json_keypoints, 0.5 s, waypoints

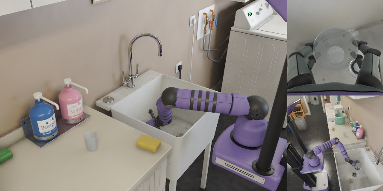R 693 -51 655, 69 -21 -70, -29 -96 0, 89, tips 19 -52 147, 18 52 147, -18 52 147, -18 -51 147. Camera -198 1158 1793, 52 -68 -51, -80 -60 0
{"arm": {"points": [610.7, -25.8, 738.7, 708.8, 1.2, 655.1, 677.4, -102.7, 655.2], "thumb": [18.7, -52.2, 146.5], "index": [18.4, 52.4, 146.8], "middle": [-18.4, 52.2, 146.6], "ring": [-18.4, -51.1, 146.7]}}

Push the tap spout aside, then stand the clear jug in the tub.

{"arm": {"points": [610.1, -25.6, 747.2, 709.5, 5.7, 663.8, 676.0, -106.4, 663.9], "thumb": [18.7, -58.0, 146.4], "index": [18.4, 58.5, 146.7], "middle": [-18.4, 58.2, 146.5], "ring": [-18.4, -57.5, 146.6]}}
